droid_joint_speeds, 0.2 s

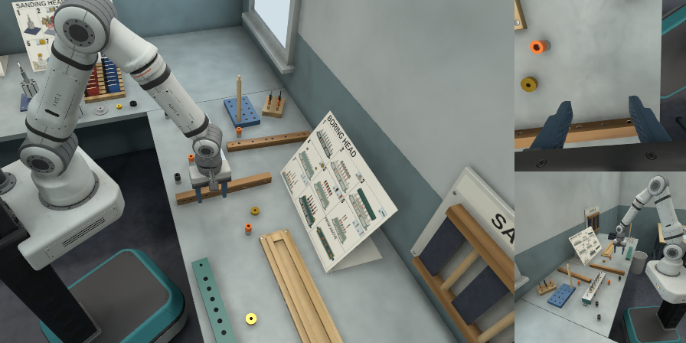R joints 47 24 126 1 30 -109, 345 -300 146, 1 0 -100, -88 48 0, 63. Torso joints 552. Base. Camera -95 -858 1019, 51 45 -73, 69 -72 4

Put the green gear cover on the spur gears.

[0.58, 0.08, -0.16, 0.03, 0.13, -0.67, 0.43, 0.000, 0.000, 0.000, 0.00]
